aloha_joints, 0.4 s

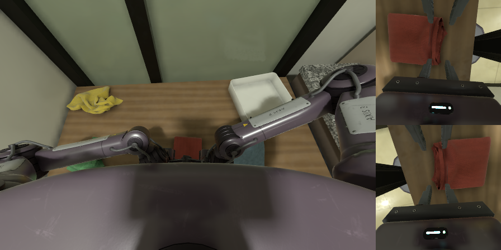R joints 75 29 -126 127 -44 -39 84, 230 -46 68, 8 22 -97, 100 -5 7, 34. L joints 30 44 -77 125 -66 -50 54, 234 57 67, 6 -23 -97, -100 5 -7, 34. Torso joints 815. Base. Head 0 64. Camera 116 1 724, 44 0 -90, 0 -100 0
[0.516, 0.768, -1.344, 2.185, -1.147, -0.871, 0.950, 0.31, 1.316, 0.514, -2.199, 2.215, -0.764, -0.684, 1.473, 0.31, 0.815, 0.000, 0.000, 0.000, 0.002, 1.118]

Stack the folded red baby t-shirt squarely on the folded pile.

[0.502, 0.774, -1.370, 2.154, -1.040, -0.899, 0.842, 0.34, 1.285, 0.489, -2.219, 2.180, -0.728, -0.742, 1.441, 0.34, 0.815, 0.000, 0.000, 0.000, 0.002, 1.118]
